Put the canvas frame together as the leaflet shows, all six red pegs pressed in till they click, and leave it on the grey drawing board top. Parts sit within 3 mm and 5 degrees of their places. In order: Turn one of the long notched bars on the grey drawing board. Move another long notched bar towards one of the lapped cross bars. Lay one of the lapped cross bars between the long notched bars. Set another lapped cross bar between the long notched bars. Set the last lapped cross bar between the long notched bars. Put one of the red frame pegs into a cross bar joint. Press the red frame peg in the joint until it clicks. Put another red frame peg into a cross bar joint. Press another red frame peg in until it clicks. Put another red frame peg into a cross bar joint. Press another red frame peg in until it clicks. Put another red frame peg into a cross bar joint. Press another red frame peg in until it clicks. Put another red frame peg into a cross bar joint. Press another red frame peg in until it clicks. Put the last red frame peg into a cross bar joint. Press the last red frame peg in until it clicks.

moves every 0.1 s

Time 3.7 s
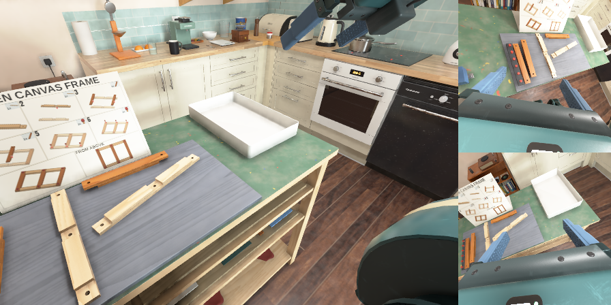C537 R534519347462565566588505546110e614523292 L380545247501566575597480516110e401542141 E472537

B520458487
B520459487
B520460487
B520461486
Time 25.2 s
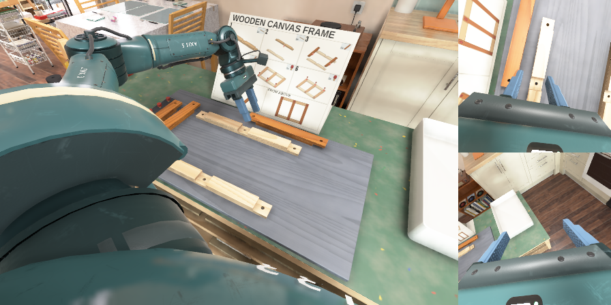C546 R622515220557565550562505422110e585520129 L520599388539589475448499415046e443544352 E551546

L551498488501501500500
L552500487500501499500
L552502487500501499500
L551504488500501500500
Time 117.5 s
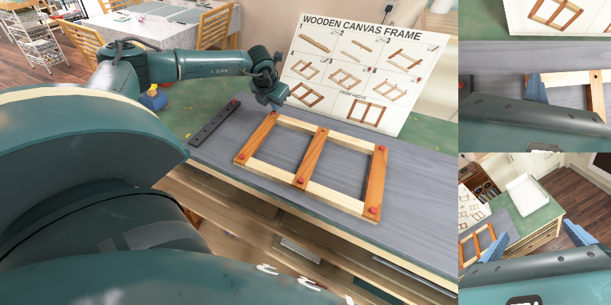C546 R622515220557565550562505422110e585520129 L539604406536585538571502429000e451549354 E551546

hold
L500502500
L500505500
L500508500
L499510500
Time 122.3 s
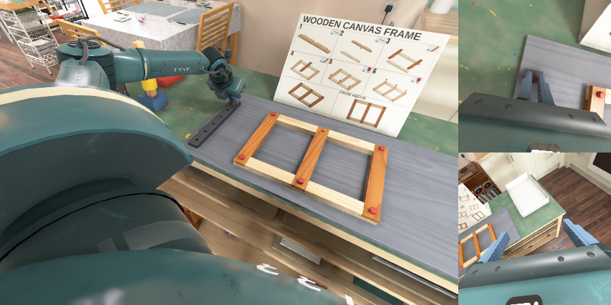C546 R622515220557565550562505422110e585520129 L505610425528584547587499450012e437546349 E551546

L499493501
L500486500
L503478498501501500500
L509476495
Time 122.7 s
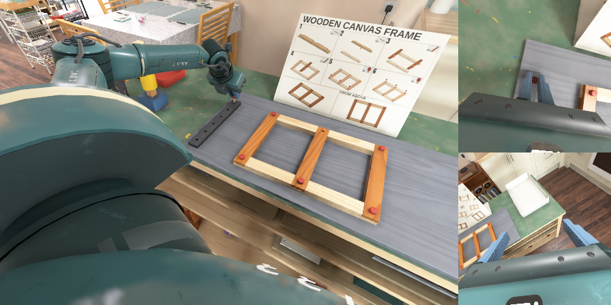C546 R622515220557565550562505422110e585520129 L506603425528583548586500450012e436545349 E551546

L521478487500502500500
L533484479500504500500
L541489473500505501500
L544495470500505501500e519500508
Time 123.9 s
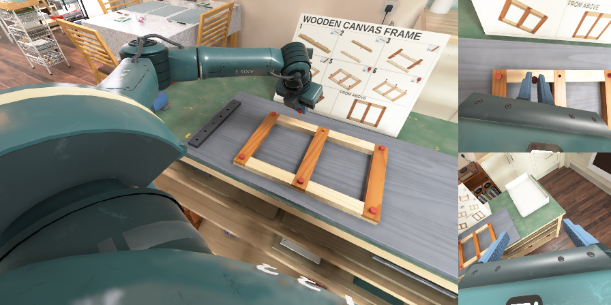C546 R622515220557565550562505422110e585520129 L556597391536584541574501433012e461548355 E551546

L540507473500505500500
L535511476500504500500
L523513484500503500500
L512512492
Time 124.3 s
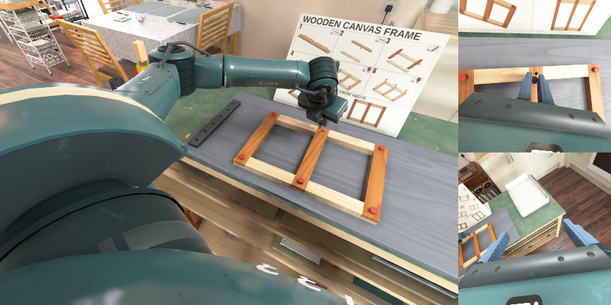C546 R622515220557565550562505422110e585520129 L569601383537584540571502430012e473551355 E551546

L504508497
hold
hold
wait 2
L503501503
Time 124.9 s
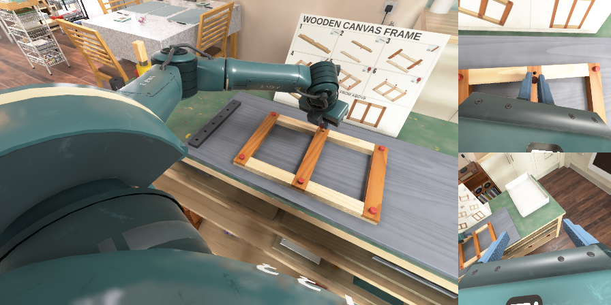C546 R622515220557565550562505422110e585520129 L570603382538584539571501429012e474552355 E551546

L507502506
L509503507
L508503507
L505503504
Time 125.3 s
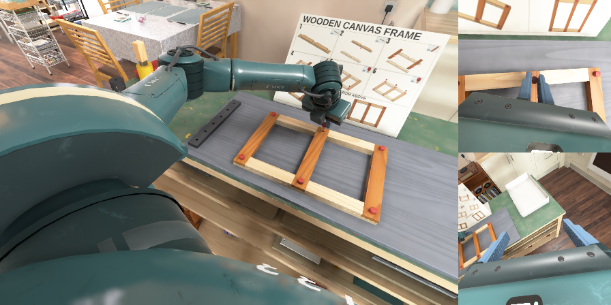C546 R622515220557565550562505422110e585520129 L573604385538584539571501430012e478552354 E551546

L502503502
L500504500
L500504500
L500505500
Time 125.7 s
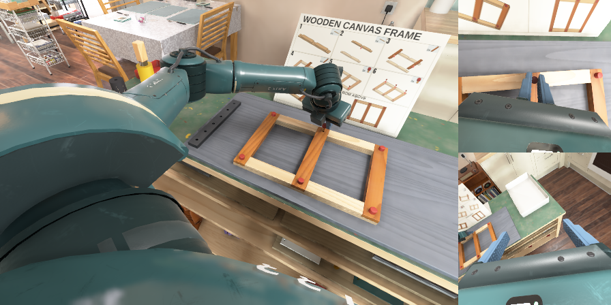C546 R622515220557565550562505422110e585520129 L573605385538584539571501429012e478553354 E551546

L500505500
L499506500
L499507500
hold
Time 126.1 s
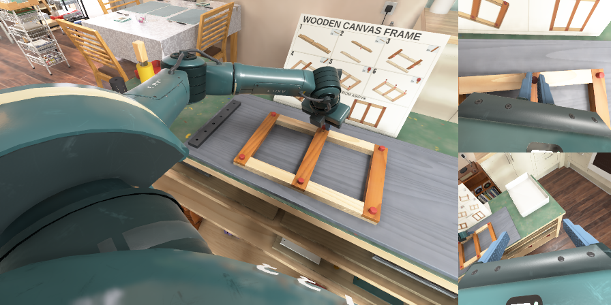C546 R622515220557565550562505422110e585520129 L573606385538583540571501429012e478554354 E551546

hold
hold
hold
L499506500
L499509500500500501510
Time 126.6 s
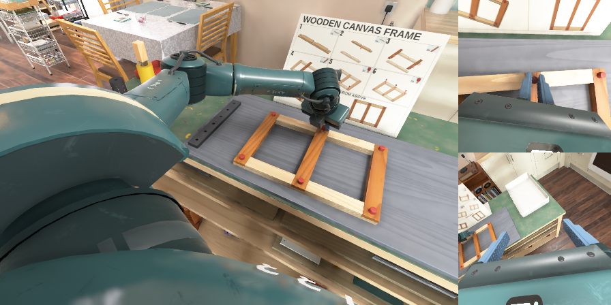C546 R622515220557565550562505422110e585520129 L573607385538583540571501429012e478554354 E551546

L499509500
hold
hold
L501500500
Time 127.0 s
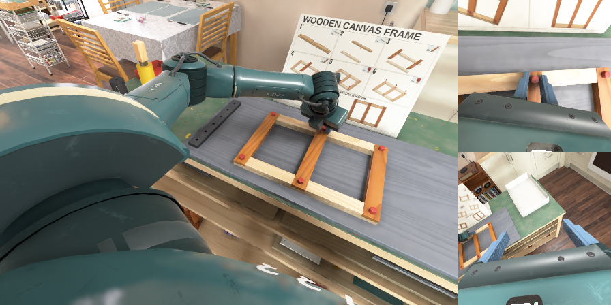C546 R622515220557565550562505422110e585520129 L573609385538584540571502429022e479555354 E551546

L501492500
L501483500
L502483501
hold
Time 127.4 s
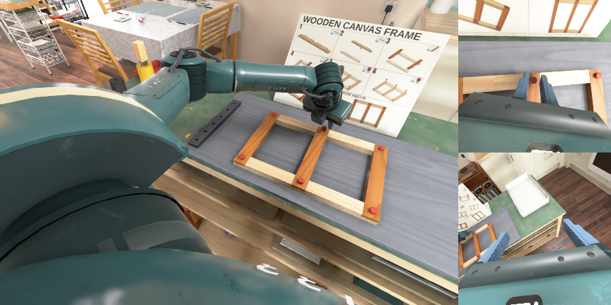C546 R622515220557565550562505422110e585520129 L573604385537584540571502429022e479553354 E551546

L502499502
L501500501
L500500500500500500477
hold
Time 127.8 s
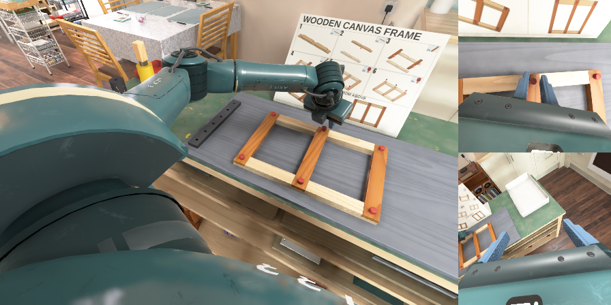C546 R622515220557565550562505422110e585520129 L574604385537584540571502429018e479553354 E551546

L500500500
hold
hold
hold
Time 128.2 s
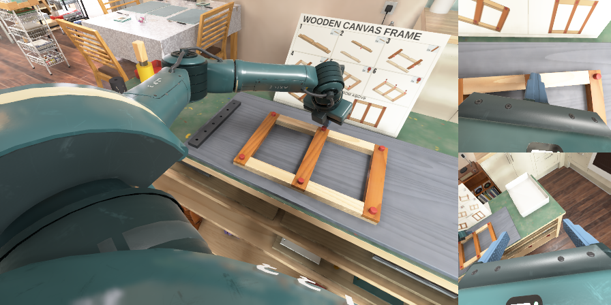C546 R622515220557565550562505422110e585520129 L574604385537584540571502429000e479553354 E551546

L500502500
L500505500
L500509500
L500510500
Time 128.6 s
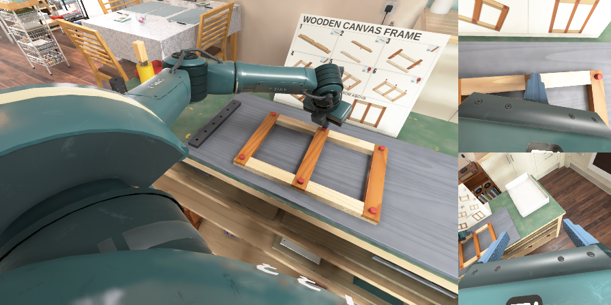C546 R622515220557565550562505422110e585520129 L574605386538583540571502429000e479553354 E551546

L499514500
L499517500
L498517500
L499516500
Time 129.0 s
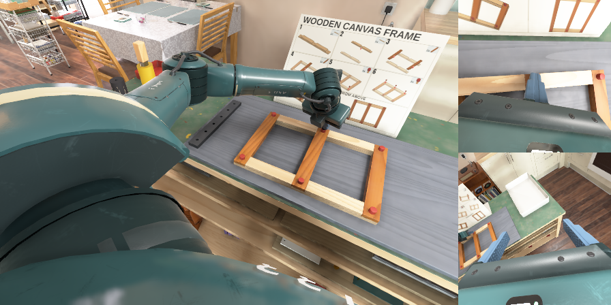C546 R622515220557565550562505422110e585520130 L574607386539583541571502430000e479554354 E551546

hold
hold
hold
L499508500
L499500500e500495501
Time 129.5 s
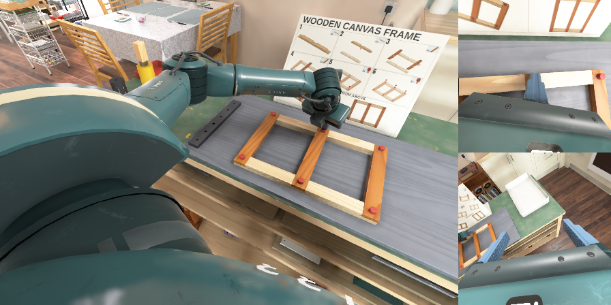C546 R622515220557565550562505422110e585520129 L574606386538583540571502430000e479554354 E551546

L499486500e498490502
L498470500500500500540e496485503
L491458500500500500540
L481459500500500500540
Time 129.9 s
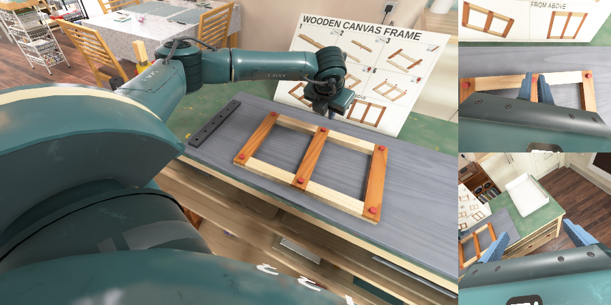C546 R622515220557565550562505422110e585519129 L571594386538584540571502430017e477549355 E551546

L470464500500500500537
L461470500
L456475500
L454480500
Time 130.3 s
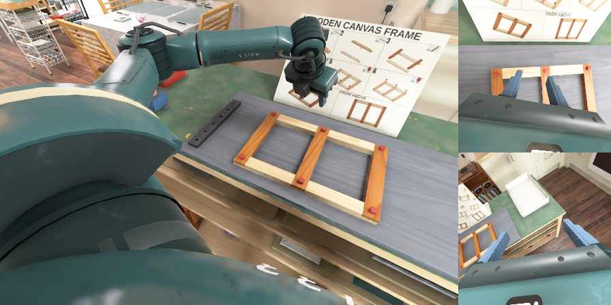C546 R622515220557565550562505422110e585520129 L555582385538583540571502429050e462544356 E551546

L456482501
L461486501
L472490500
L482494500
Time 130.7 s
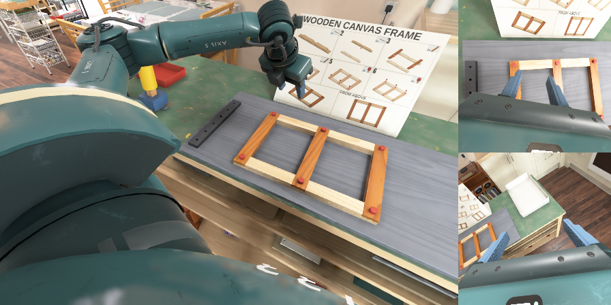C546 R622515220557565550562505422110e585520129 L541577385538584540571501429050e447541353 E551546

L492497500
L497499500
hold
hold
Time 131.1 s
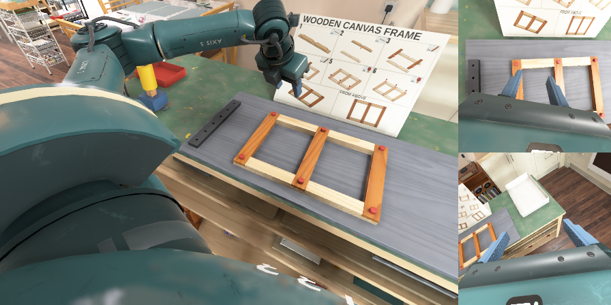C546 R622515220557565550562505422110e585520129 L539576385538584540571501429050e445541353 E551546

hold
hold
hold
hold
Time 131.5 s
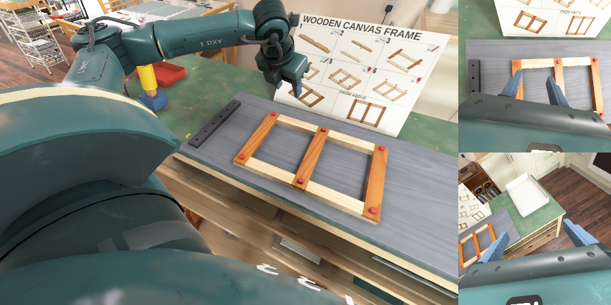C546 R622515220557565550562505422110e585520129 L539576385538584540571501429050e445541353 E551546

done
